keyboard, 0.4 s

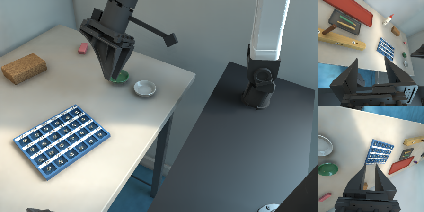R -73 368 464, -36 85 -38, -39 -50 -77, 26. L -128 337 98, -53 60 60, 23 -58 78, 75. Camera 488, 6 70 71, 100 -8 0

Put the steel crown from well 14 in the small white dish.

R> a35 f13 s22 i14 q25 j9 x10
